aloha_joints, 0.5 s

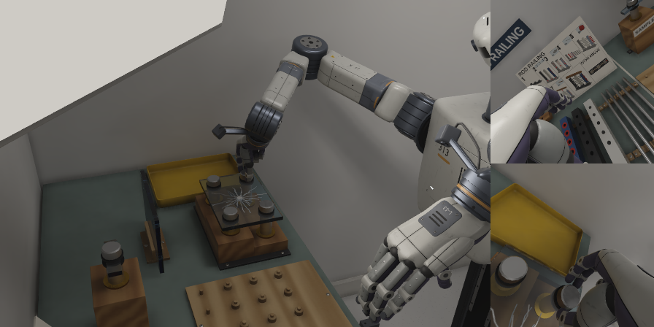R joints 116 58 -118 115 79 -110 145, 463 -370 923, 1 1 -100, -8 -100 -1, 37, tips 15 21 124, 24 73 125, 7 72 125, -10 40 66, -22 39 59. L joints 106 68 -62 116 87 -101 46, 460 306 1137, 0 0 -100, -100 0 0, 96, tips 15 12 123, 21 -106 124, 4 -106 125, -13 -107 122, -28 -104 102. Torso joints 596. Base. Camera 798 692 1596, -26 -83 -50, -96 30 0
[1.851, 1.187, -1.084, 2.032, 1.514, -1.761, 0.806, 1.00, 0.015, 0.012, 0.123, 0.021, -0.106, 0.124, 0.004, -0.106, 0.125, -0.013, -0.107, 0.122, -0.028, -0.104, 0.102, 2.029, 1.020, -2.063, 2.013, 1.385, -1.917, 2.538, 0.38, 0.015, 0.021, 0.124, 0.024, 0.073, 0.125, 0.007, 0.072, 0.125, -0.010, 0.040, 0.066, -0.022, 0.039, 0.059, 0.596, 0.000, 0.000, 0.000]

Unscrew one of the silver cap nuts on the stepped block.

[1.852, 1.186, -1.083, 2.028, 1.515, -1.761, 0.804, 1.00, 0.015, 0.012, 0.123, 0.021, -0.106, 0.124, 0.004, -0.106, 0.125, -0.013, -0.107, 0.122, -0.028, -0.104, 0.102, 2.060, 0.909, -2.147, 1.827, 1.653, -1.956, 2.872, 0.31, 0.015, 0.024, 0.124, 0.024, 0.067, 0.125, 0.006, 0.069, 0.125, -0.010, 0.040, 0.067, -0.021, 0.039, 0.059, 0.595, 0.000, 0.000, 0.000]
